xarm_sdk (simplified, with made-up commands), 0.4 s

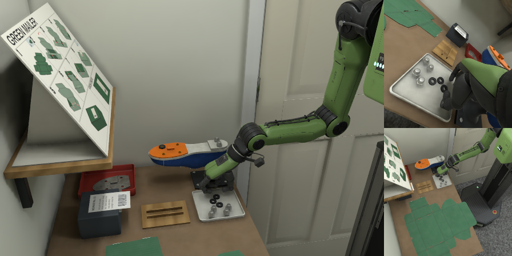R 429 -241 801, -1 -6 -100, 99 -15 0, 18, tips 17 24 106, 17 70 108, 6 44 74, -10 40 66. Base. Camera 776 566 1494, -28 -84 -46, -95 31 0
arm.set_servo_cartesian([429.0, -240.8, 801.0, 179.9, 3.5, 81.5])
arm.set_gripper_position(158)
arm.move_thumb(16.9, 23.8, 106.0)
arm.move_index(17.0, 69.8, 107.6)
arm.move_middle(6.5, 43.6, 74.1)
arm.move_ring(-9.7, 40.3, 66.1)
base.move(0.0, 0.0, 0.0)

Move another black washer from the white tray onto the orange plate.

arm.set_servo_cartesian([430.2, -239.9, 781.6, 180.0, 3.5, 82.0])
arm.set_gripper_position(160)
arm.move_thumb(16.9, 23.7, 106.0)
arm.move_index(17.0, 69.9, 107.6)
arm.move_middle(6.5, 43.6, 74.2)
arm.move_ring(-9.7, 40.7, 66.0)
